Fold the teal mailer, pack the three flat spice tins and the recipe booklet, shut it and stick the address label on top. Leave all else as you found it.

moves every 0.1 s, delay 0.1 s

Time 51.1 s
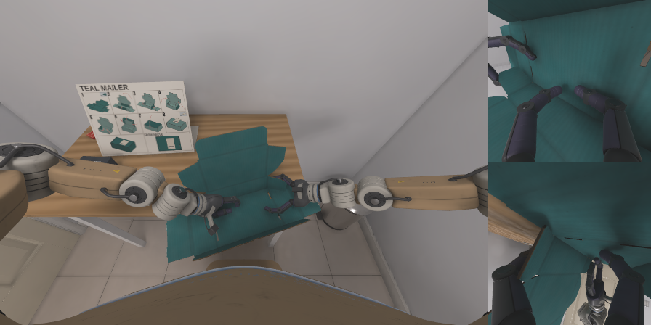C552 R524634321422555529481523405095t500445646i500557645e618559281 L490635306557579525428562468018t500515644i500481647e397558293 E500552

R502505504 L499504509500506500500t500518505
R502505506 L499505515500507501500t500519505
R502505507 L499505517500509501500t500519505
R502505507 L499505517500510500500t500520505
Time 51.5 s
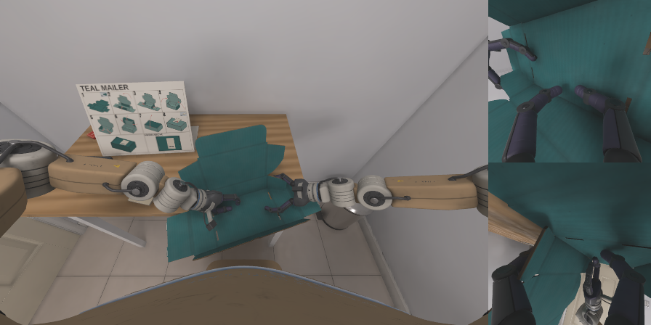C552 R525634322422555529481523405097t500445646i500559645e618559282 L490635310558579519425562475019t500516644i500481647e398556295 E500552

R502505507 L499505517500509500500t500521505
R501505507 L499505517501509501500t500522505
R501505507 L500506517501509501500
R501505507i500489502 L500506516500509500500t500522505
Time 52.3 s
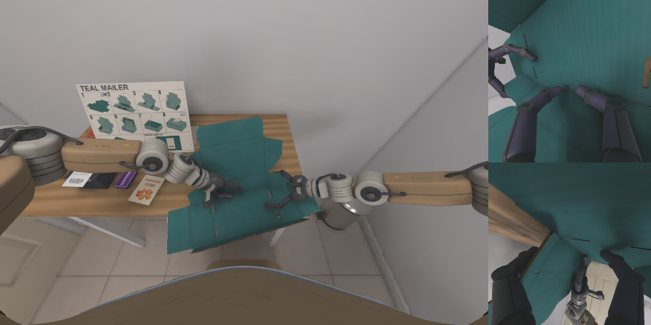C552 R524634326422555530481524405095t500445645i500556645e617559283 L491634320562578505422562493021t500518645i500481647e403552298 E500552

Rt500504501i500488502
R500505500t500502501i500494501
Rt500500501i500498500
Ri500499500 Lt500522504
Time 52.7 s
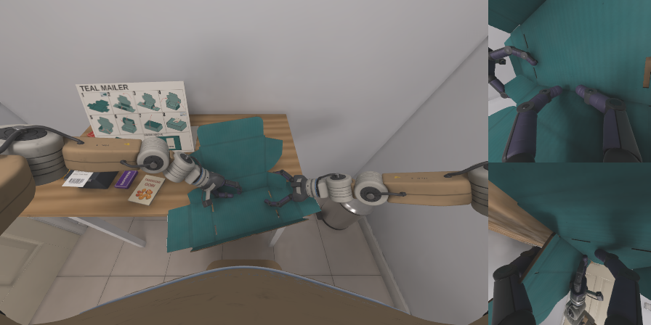C552 R525634326423555531481525405086t500446646i500549646e617559283 L491634320562579505422562493021t500518645i500481647e403552298 E500552

Rt500501500 L499506502501500501500
Rt500501500i500500501 L499506501505496502500t500523504
L499505500510490503500
L499504500512489502500t500522505
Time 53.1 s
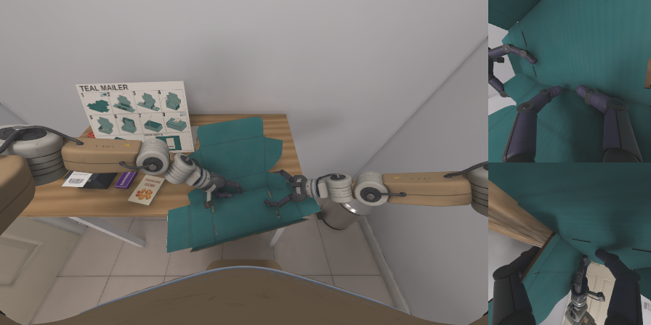C552 R525634326422555531481525405087t500445646i500550646e616559283 L491634320559579515421560491022t500519645i500481647e402553297 E500552

Rt500500501 L499503502511492502500e499507498
L500503505510495502500
Rt500501500 L501504507510497502500t500519504
Rt500501500i500501500 L502504509507500501500t500517504
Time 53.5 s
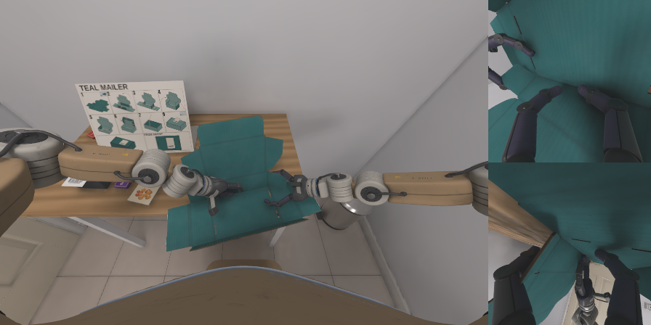C552 R525633326423555531480526405088t500444646i500549647e617559283 L492633322555578531420560493025t500522646i500481647e402554297 E500552

L502505511504504500500
L502505512502507500500t500515503
L502505510501508500500t500514503
L503505511501507500500t500513503
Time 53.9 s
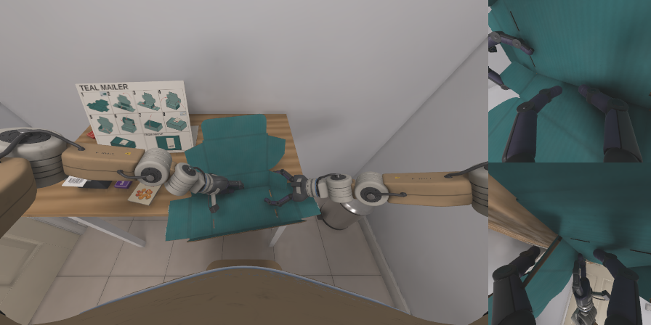C552 R525633326423555531480526406085t500444646i500546647e617559283 L493633325557577529419559501025t500522646i500481647e403553298 E500552

L504505510501507499500t500512503
L503505508501507499500
L503504507501506499500t500511503
hold
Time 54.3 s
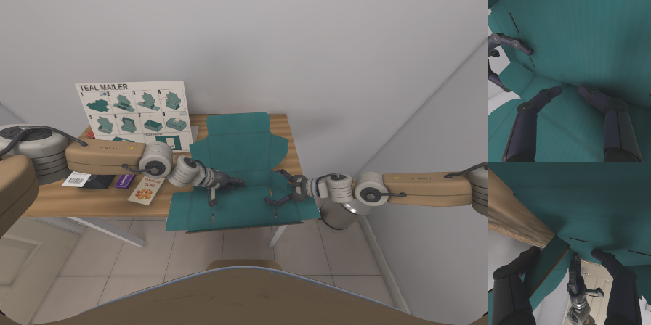C552 R525634326423555531480526406083t500444646i500543646e617559282 L494633328559577523420559508025t500522646i500481647e405552298 E500552

Lt500510503
hold
Lt500509503
hold
Lt500508503
R499503497500499499500
R496501496497498500500
R493499494495497501500 Lt500508503
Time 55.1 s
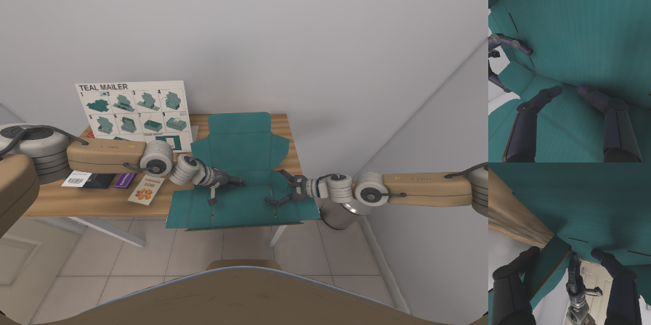C552 R525634326423555531480525405083t500443646i500543646e617559282 L493633328559577523420559509023t500521646i500481647e405552298 E500552

R493498492496498501500
R495498491499498501500 Lt500508503
R498499493503497499500t500504500i500506500 Lt500508503
R499502495505495498500t500505500
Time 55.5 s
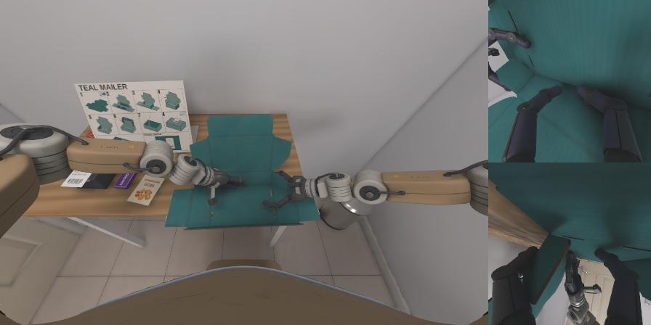C552 R523634323421556527482521404092t500441646i500550647e616559282 L493633328559577523420559509023t500520646i500481647e404552298 E500552

R499503497504496498500t500506501 L501503500
R500504497503497498500t500505501i500506500
Rt500505501i500507500 Lt500508503
R500499499500500500500t500506501i500508500 L500499499500500500500t500508503
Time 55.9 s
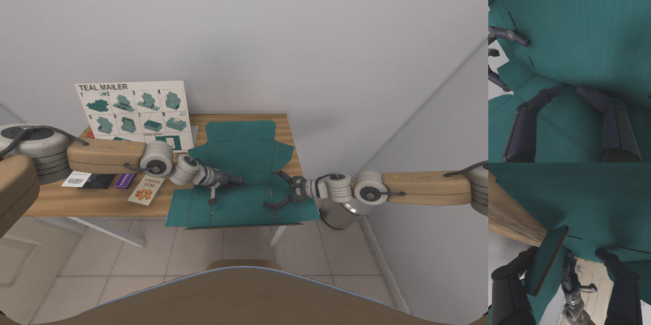C552 R523633323421555526485524404089t500443646i500550647e617559282 L494633328559577524420559509022t500520646i500481647e405553298 E500552

Ri500509500
Ri500508499
Ri500506499 Lt500506502
Rt500502500
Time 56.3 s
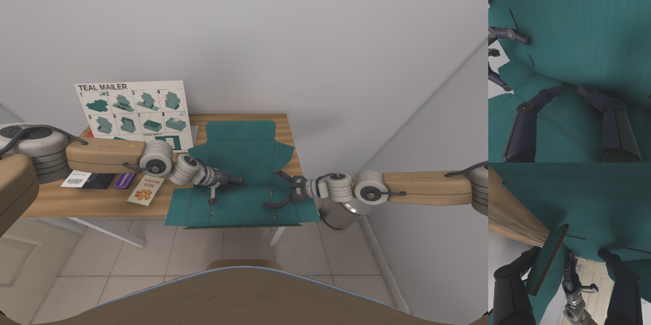C552 R523633323421555527484523404091t500447646i500554647e617558282 L494633328559577524420559508024t500521647i500481647e404552297 E500552

R499501497501499499500 Lt500505501
R499505497503497497500t500501500i500505499 L500504500
R500508496505496496500 L500506501501501499500
R501509496505497496500t500501500 L501506500
R502510497503498497500t500501500
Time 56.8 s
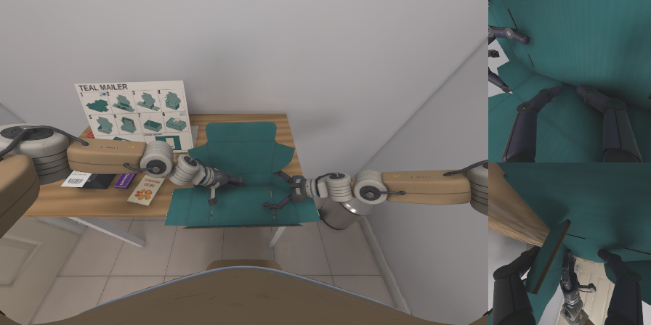C552 R523633323420555526487526404090t500446646i500553646e616558283 L494634329560577524420559509022t500519645i500481647e405553298 E500552

L502504502
Ri500508500 L502503504
L502503505t500509503
Ri500509500 L502503506t500510503
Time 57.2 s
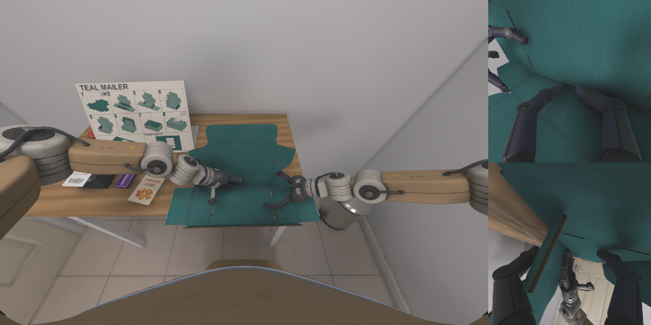C552 R523633324420555525488526404090t500445646i500552646e616558284 L494634329560577523420559509020t500517645i500481647e405553298 E500552

hold
Ri500510500 L501501503t500512503
L500499501
Ri500511500 L498495498t500512504
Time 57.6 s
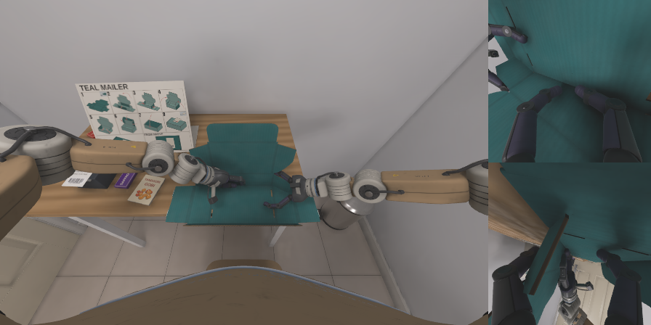C552 R523633324420555525488526404090t500445646i500552646e616558283 L494634330560577523420560509021t500518645i500481647e405553298 E500552

L491491494499501499500
Rt500501501i500511500 L483488489498501498500t500509503
L471488485496502496500t500505501
Ri500511499 L461489484494502495500t500496499
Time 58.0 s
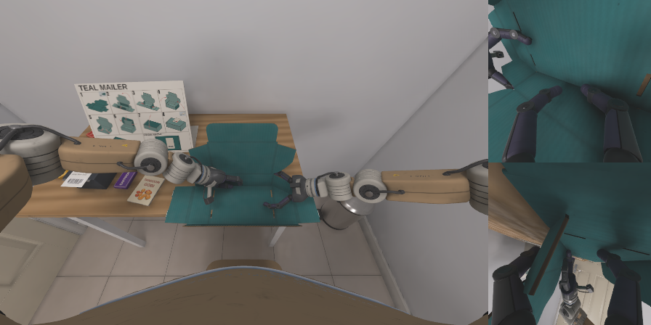C552 R523633323420555525488525404091t500445646i500553647e616558283 L489630326561576521421561508031t500529649i500481647e397551295 E500552

Ri500512499 L454491485493503494500t500492498e461489478
L454494487493503494500t500493498
Rt500502500 L455498491493503494500
Ri500513499 L453501493493503495500
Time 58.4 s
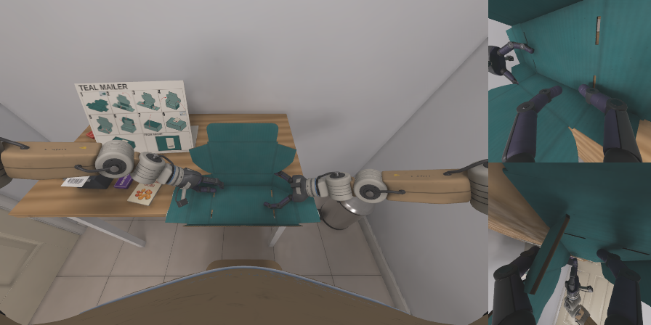C552 R523633323420555525488526404091t500445646i500553647e616558283 L471627321568572512427568505024t500522647i500480647e381547285 E500552

L452503496493503495500
L455504501494502495500
Rt500501500i500514499 L457505510495502496500
L462504518497501498500
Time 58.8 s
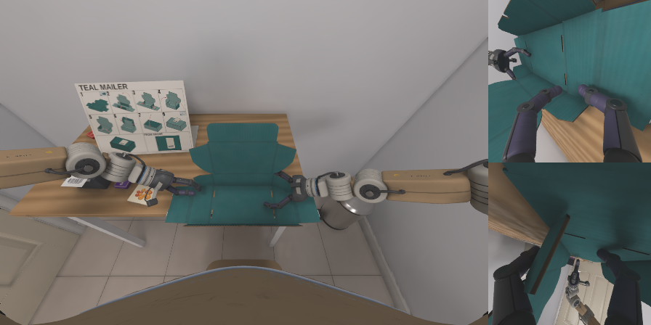C552 R523633323420555525488526404091t500445646i500553647e617558283 L451629320574568503432574500024t500521646i500480647e375547278 E500552

L470503522
Ri500515498 L478501521
L489499513
L497499504
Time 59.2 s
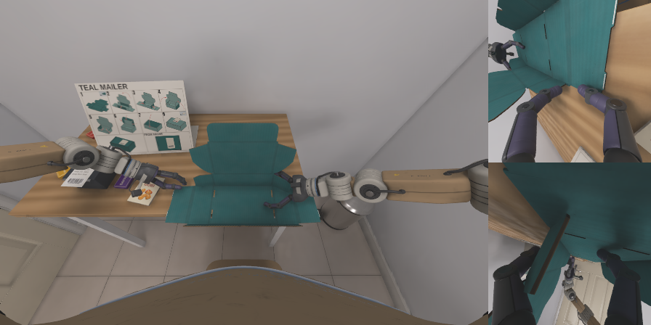C552 R523633323420555524488525404091t500446646i500553647e617558283 L439630329575567501433575499024t500521646i500480647e378547281 E500552

Ri500515498 L501499499500500500500
hold
hold
Ri500516498
Rt500501500
Rt500501499
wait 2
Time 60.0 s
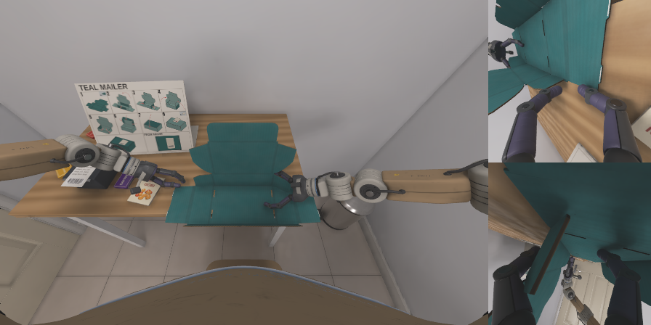C552 R523633323420555525488526404091t500446646i500553647e617558283 L439630329575566501434575499024t500521646i500480647e378547281 E500552

Ri500517497 L501498519500501500500t500494500i500505500
L503498536
Rt500500501 L514500534t500494500i500505500
L524502520t500496499i500505499
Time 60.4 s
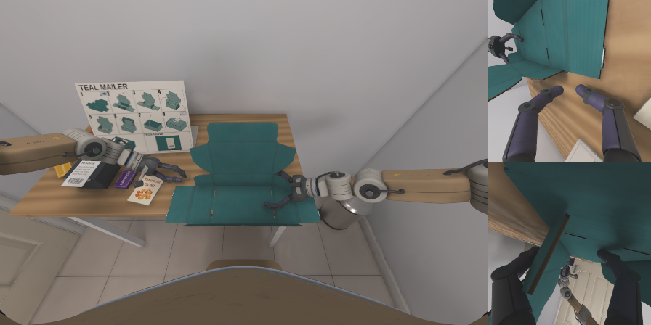C552 R523633323420555525488526404091t500446645i500554646e617558283 L440630339575566500434575500015t500516646i500484647e388549289 E500552

L527501503t500489496i500516494
L524501490t500495498i500506498
L517502483t500502501i500497502e494498497
Ri500517498 L507502481t500505502e490497493
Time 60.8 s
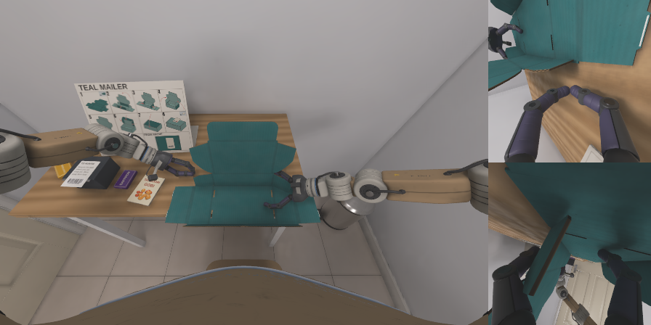C552 R523633323420555525488526404093t500445646i500554646e616558283 L450632340575566500434575500000t500509644i500493644e389550290 E500552

L502500479
L502498477
Rt500502501 L506496476
L510497475
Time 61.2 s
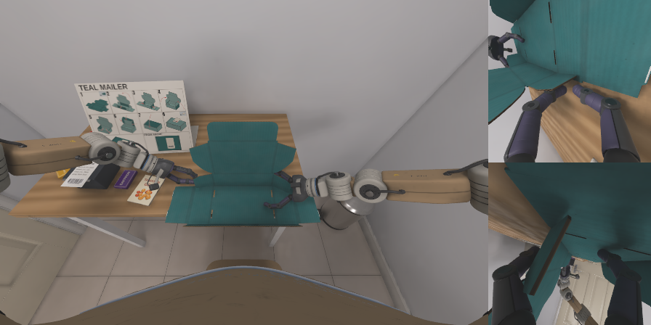C552 R523633323420555525488526404092t500445646i500554646e616558283 L452632331575567501433575500009t500513646i500488647e383549285 E500552

Rt500502500 L517497476500501500500
L521497479
L515498487i500499500
hold
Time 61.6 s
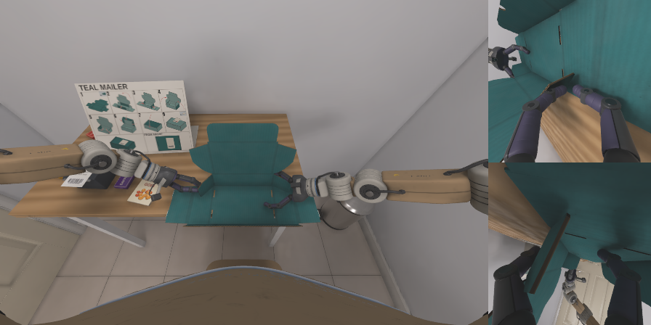C552 R523633323420555525488526404091t500446646i500554647e616558283 L458631322574567500433574500008t500513646i500488647e381549283 E500552

Ri500518497 L501499498
Rt500499500
L503498498i500499500
L514496492500497500500
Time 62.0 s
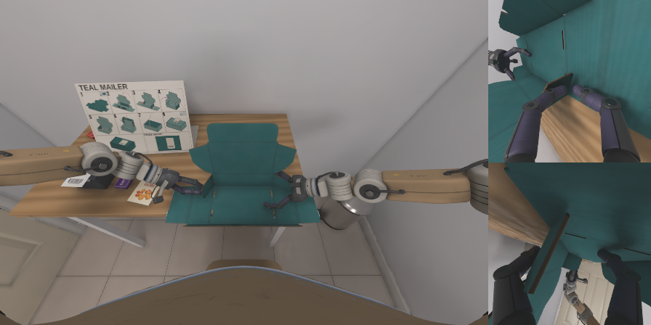C552 R523633323420555525488526404091t500446646i500554646e616558283 L459631322575567500433575500009t500513646i500488647e381549283 E500552

Ri500519497 L527494487500493500500
L536495490500490500500i500498500
L540498498500489500500
Rt500501500 L540501509500489500500
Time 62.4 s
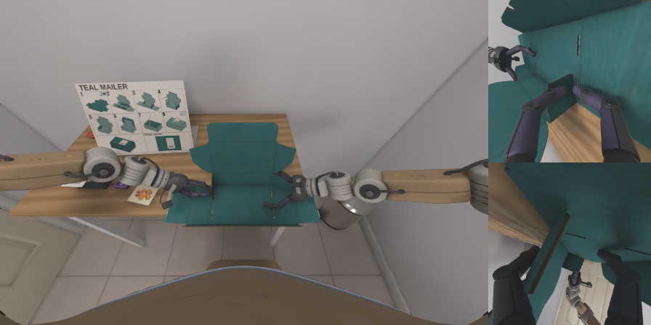C552 R523633324420555525488526404092t500445646i500554646e616558283 L470630319574567508434575493008t500513646i500488646e383553284 E500552

L535501518500490500500e524509517
L520500514500493500500i500498501
L507499505i500498501
L500499500
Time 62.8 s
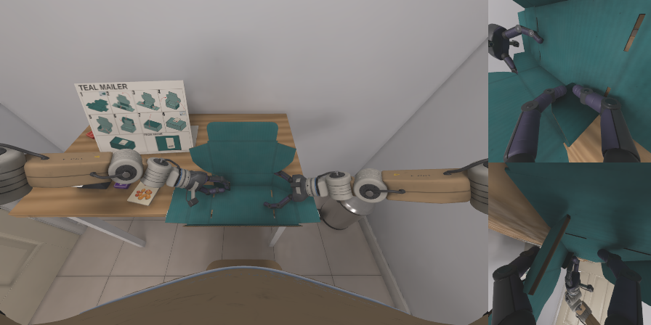C552 R523633323420555525488526404092t500445646i500554646e616558283 L482631324572567516435574485009t500513646i500487646e389555288 E500552

L496499497501501500500
L479498487501505500500
Ri500519497 L460496476500509500500
L451497471500512500500
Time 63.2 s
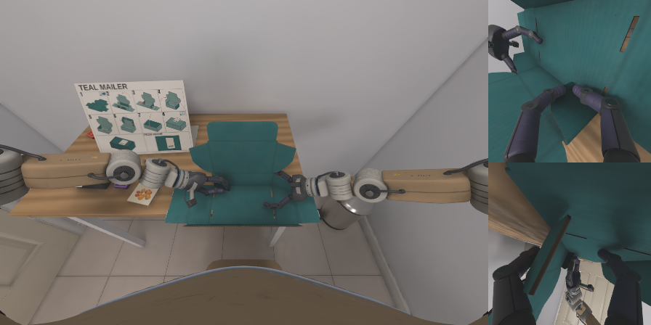C552 R523633323420555525488526404092t500445646i500554646e616558283 L476630321573567514434574488010t500513646i500486647e382553283 E500552

L450500471500512500500i500501500
L451500469500510500500e475486475
L452500467500508500500e477486474
Rt500501500 L455500465499505500500
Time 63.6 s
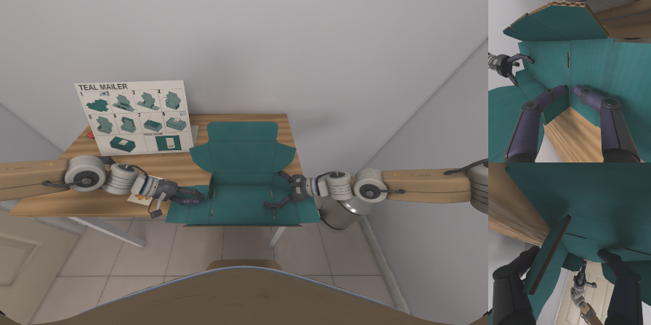C552 R523633324420555525488526404092t500445646i500554646e616558283 L455630308574567503433574498010t500513646i500487647e370547271 E500552

L460500464
L470499461
L480499457500501500500
L494500455
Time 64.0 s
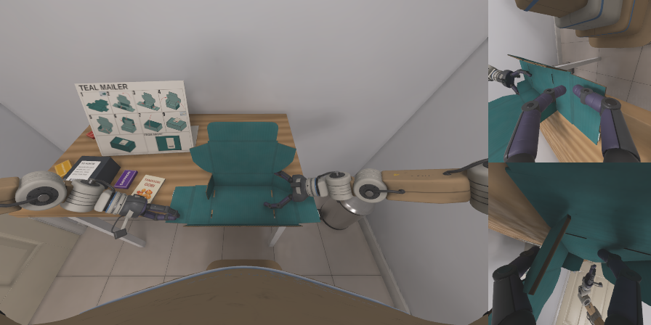C552 R523633324420555525488526404092t500445646i500554646e617558283 L440630293574567501433574500009t500513646i500487647e362544256 E500552

L506500460
L517501471
Ri500520497 L524502487
L527506502
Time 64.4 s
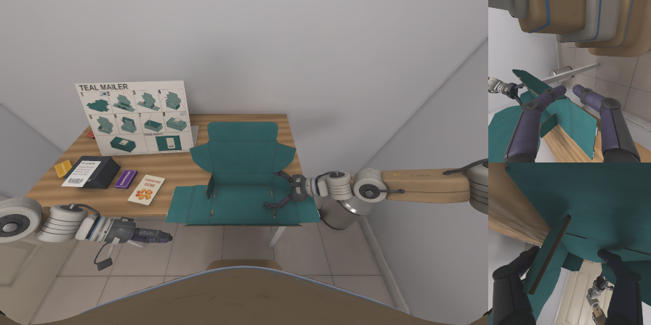C552 R523633324420555525488526404092t500445646i500554646e616558283 L443631279574567500433574500009t500513646i500487647e361545252 E500552

L525509512
L516506516
L507502517e508502518
L502496519
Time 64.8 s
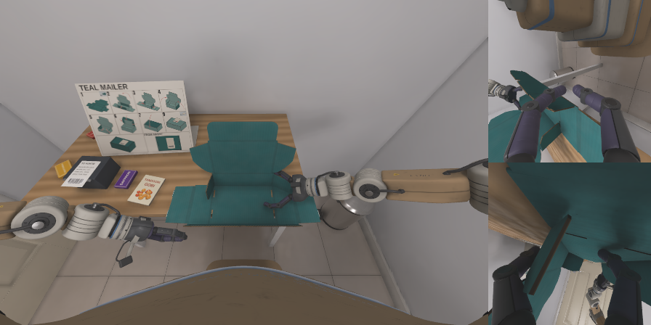C552 R523633324420555525488526404092t500445646i500554647e616558283 L451634283575567500433575500009t500513646i500487647e365549261 E500552

L501492521
L504491522
L508491524
L516490524
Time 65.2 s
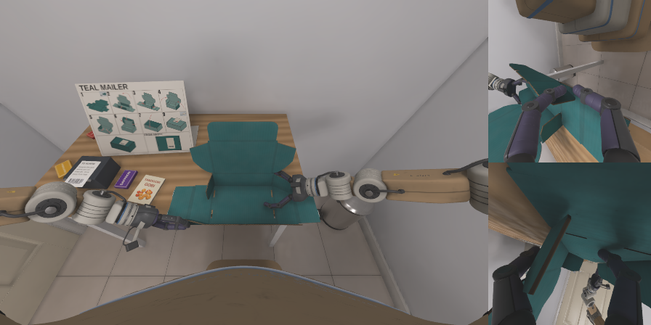C552 R523633324420555525488526404092t500445646i500554647e616558283 L452632293574567500433574500009t500513646i500488647e367548266 E500552

L523490523
L530490520
L534490516
L538493508e521504525
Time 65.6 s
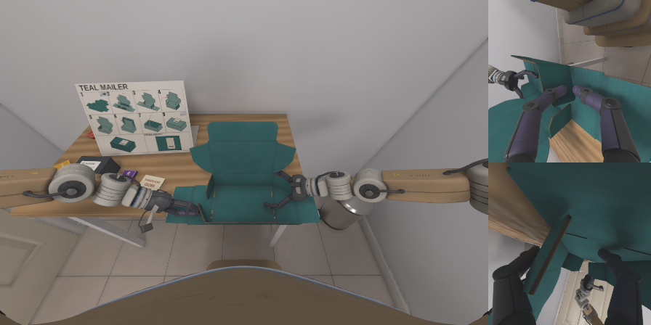C552 R523633324420555525488526404092t500445646i500554647e616558283 L462628302575567500433575500008t500513646i500488646e374549276 E500552

L542498498e523507524
L540504486i500498500
L533507478
L520505482i500498501
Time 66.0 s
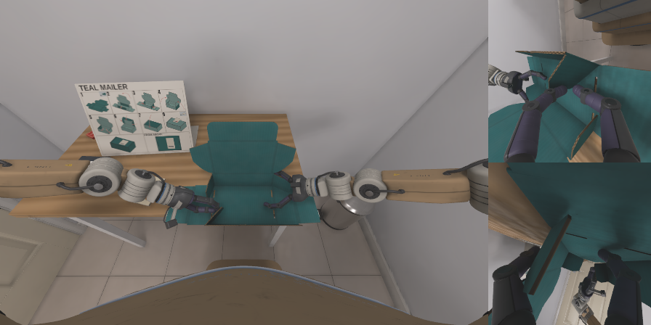C552 R523633324420555525488526404092t500445646i500554647e616558283 L478629300574567500433574500008t500513646i500488646e382553283 E500552

Li500498501
Ri500519496 L501499498i500500501
Li500501500
hold
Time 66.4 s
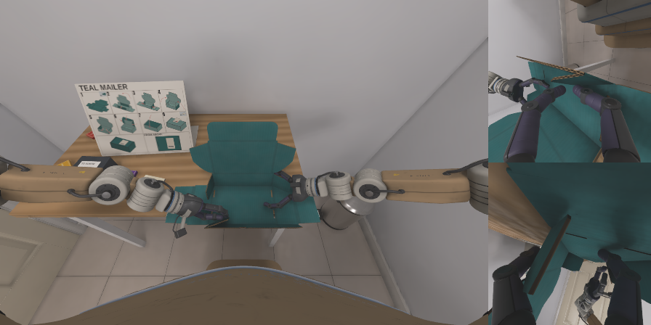C552 R523633324420555525488526404092t500445646i500554646e616558283 L482630297574567500433574500010t500513646i500487647e383555284 E500552

Rt500501501
Ri500509499 L499499500t500506500i500495499
R502510494t500511501i500486501 L491497504t500520500i500483500
R502511493t500523499i500468498 L480494509t500535499i500472500
R502510494t500529497i500459494 L467490515498498499500t500547495i500464500
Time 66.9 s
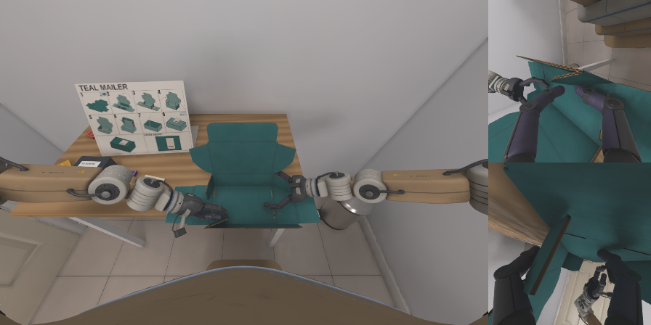C552 R523633323420555524489525404083t500450647i500550646e616558283 L479629299574567500433574500033t500527646i500477647e381553282 E500552

R502509496t500518498i500472497 L459489517495496497500t500526498
Rt500514497i500489498 L457492509487490492500t500508500
Rt500513498i500494500 L461496496480483488500t500501502
R500499497t500510499i500499501 L468499488476480486500t500499502
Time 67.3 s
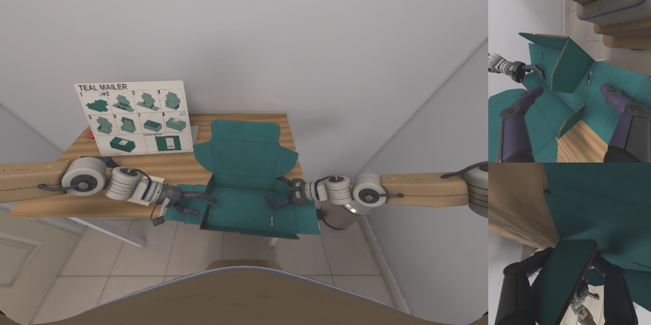C552 R523636321421556525489528405030t500470645i500517643e616559282 L463625303579561500440578483093t500557645i500447647e370550270 E500552

Rt500506500i500501502 L472500485475479485500t500499501e485506471
Rt500501501i500503502 L475501485475479485500t500498500e487503473
L477501484475479485500
Ri500503502 L480502482476479485500
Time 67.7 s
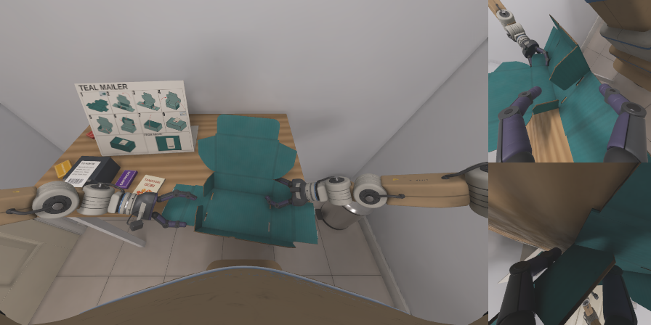C552 R524636321421556526489528405021t500479645i500516644e617559282 L452625298590544507469574440093t500555646i500446647e365551258 E500552

Rt500500501 L482504479476479485500
R500500499 L486507476476479485500
L490509473475479485500
Ri500504501 L495512469476479485500
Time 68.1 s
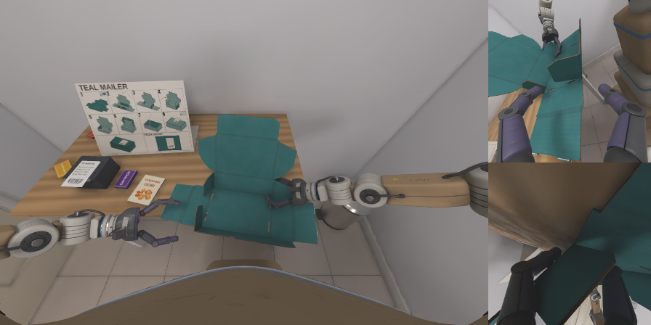C552 R524636321421556526489528405021t500479646i500516645e617559282 L444627290593529523506549413092t500555646i500446647e362555248 E500552

L499514466476479485500
L501515464475479485500
Ri500504502 L501514466477480486500
L501509478486487491500
